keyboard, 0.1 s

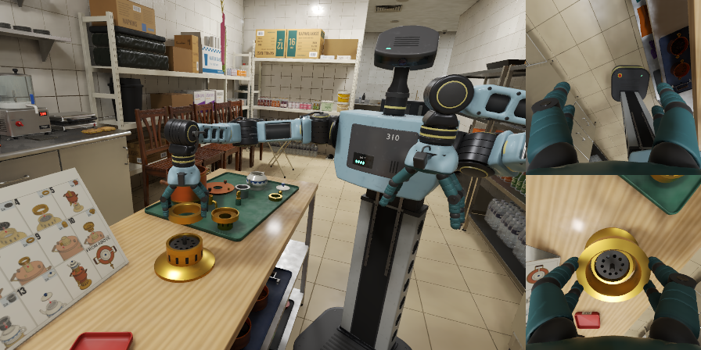R -200 354 745, 1 100 1, 100 -1 8, 87, tips 19 -51 132, 19 52 132, -19 51 132, -19 -51 132. L 327 226 531, 0 100 0, -72 0 69, 112, tips 19 66 131, 19 -66 131, -19 -66 131, -19 66 131. Base. Camera 510, 1 31 95, 100 -5 0

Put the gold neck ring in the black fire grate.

R> f7 s4 x15 index 1 0 0 middle 1 0 0 ring 1 0 0
